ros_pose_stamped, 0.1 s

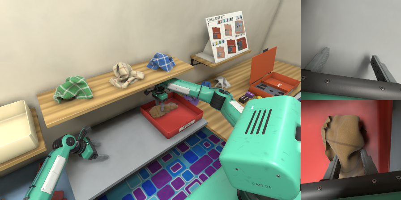R 728 -272 876, -10 1 -99, 99 1 -10, 42. L 645 183 867, 0 -66 -75, -100 -2 1, 90. Base. Camera 65 281 1605, 64 -46 -61, -59 -81 -1
right_pose: {position: {x: 0.7279, y: -0.2720, z: 0.8761}, orientation: {x: -0.703, y: -0.709, z: 0.033, w: 0.038}}
right_gripper: {position: 0.0422}
left_pose: {position: {x: 0.6448, y: 0.1830, z: 0.8665}, orientation: {x: 0.668, y: -0.655, z: 0.249, w: 0.252}}
left_gripper: {position: 0.0899}
base: {forward: 0.0000, left: 0.0000, turn_left: 0.000}

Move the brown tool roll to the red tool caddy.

right_pose: {position: {x: 0.7271, y: -0.2722, z: 0.8776}, orientation: {x: -0.704, y: -0.710, z: 0.020, w: 0.023}}
right_gripper: {position: 0.0451}
left_pose: {position: {x: 0.6449, y: 0.1829, z: 0.8665}, orientation: {x: 0.667, y: -0.655, z: 0.249, w: 0.252}}
base: {forward: -0.0001, left: -0.0001, turn_left: 0.000}
